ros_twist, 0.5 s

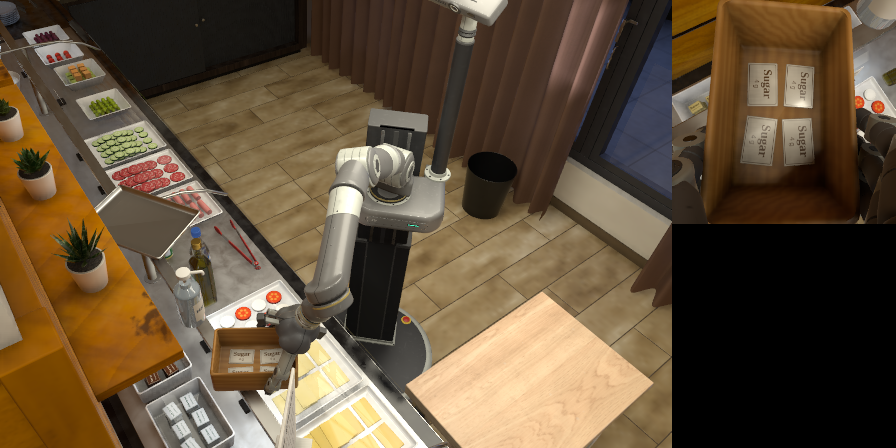R 772 -222 1321, 3 -46 -89, -98 -19 6, 138, tips 0 -83 176, 30 78 179, 0 78 179, -30 79 178. Camera 1512 -1 2512, -71 -8 -70, -15 99 4

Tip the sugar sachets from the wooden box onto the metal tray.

twist: {linear: {x: 0.000, y: 0.000, z: 0.015}, angular: {x: 0.00, y: 0.00, z: 0.00}}
gripper: {position: 0.113}
thumb: {thumb_x: 0.000, thumb_y: 0.036, thumb_z: 0.006}
index: {index_x: 0.000, index_y: -0.023, index_z: 0.002}
middle: {middle_x: 0.000, middle_y: -0.022, middle_z: 0.002}
ring: {ring_x: 0.000, ring_y: -0.008, ring_z: 0.003}
